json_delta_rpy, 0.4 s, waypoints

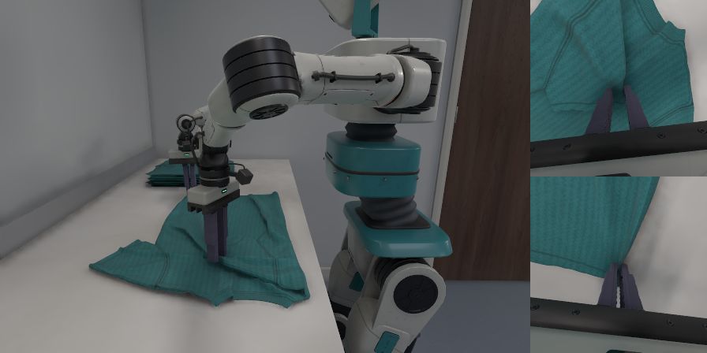R 578 -325 14, -3 0 -100, 100 7 -3, 6. L 409 162 32, 0 0 -100, 46 89 0, 22. Base. Camera 295 856 399, 1 -97 -26, -100 -1 1

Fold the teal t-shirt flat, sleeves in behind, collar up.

{"right": {"position": {"x": -0.7, "y": -0.7, "z": -2.1}, "rotation": {"roll": -0.1, "pitch": 0.2, "yaw": 0.0}, "grip": 0.06}, "left": {"position": {"x": 2.5, "y": 4.9, "z": 12.4}, "rotation": {"roll": 0.0, "pitch": -0.5, "yaw": 0.0}, "grip": 0.23}, "base": {"forward": -0.1, "left": 0.0, "turn_left": 0.0}}
